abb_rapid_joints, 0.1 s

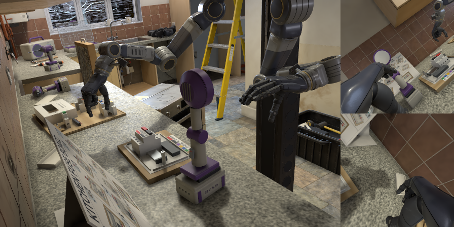R joints 20 53 -39 62 36 -68 -7, 665 -155 1045, 0 0 -100, 93 37 0, 39, tips 15 9 124, 15 84 125, 6 43 74, -10 40 66, -21 39 60. L joints 78 -17 3 124 80 -99 -74, 315 315 1090, 62 -17 -76, -74 20 -65, 96, tips 15 12 123, 21 -106 124, 4 -106 125, -13 -107 122, -28 -104 102. Torso joints 728. Base. Camera 870 868 1402, -41 -83 -37, -87 48 -10
T_ROB_R: MoveAbsJ [20.2,53.2,-39.4,62.1,36.1,-68.4,-6.7], vmax, fine, tool0;
T_ROB_R: g_MoveTo 39.2;
T_ROB_R: Set_thumb [15.4,9.2,124.3];
T_ROB_R: Set_index [15.2,83.7,125.3];
T_ROB_R: Set_middle [6.4,43.1,74.3];
T_ROB_R: Set_ring [-9.6,40.1,66.0];
T_ROB_R: Set_little [-20.9,39.1,59.5];
T_ROB_L: MoveAbsJ [77.5,-16.6,3.1,124.2,80.3,-99.1,-74.0], vmax, fine, tool0;
T_ROB_L: g_MoveTo 96.0;
T_ROB_L: Set_thumb [15.1,12.0,123.1];
T_ROB_L: Set_index [21.1,-105.7,124.2];
T_ROB_L: Set_middle [4.0,-106.2,125.3];
T_ROB_L: Set_ring [-12.5,-106.9,121.5];
T_ROB_L: Set_little [-28.1,-104.4,102.2];
Set_torso [727.9];
Set_base [0.0,0.0,0.0];

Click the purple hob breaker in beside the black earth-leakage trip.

T_ROB_R: MoveAbsJ [20.5,53.2,-39.2,61.4,36.6,-68.1,-7.5], vmax, fine, tool0;
T_ROB_R: g_MoveTo 39.7;
T_ROB_R: Set_thumb [15.5,9.3,124.4];
T_ROB_R: Set_index [15.2,83.9,125.3];
T_ROB_R: Set_middle [6.4,43.1,73.6];
T_ROB_R: Set_ring [-9.7,40.0,66.0];
T_ROB_R: Set_little [-21.5,39.1,58.9];
T_ROB_L: MoveAbsJ [77.3,-17.5,2.7,125.1,79.9,-98.6,-74.2], vmax, fine, tool0;
Set_base [6.9,-26.5,-1.3];
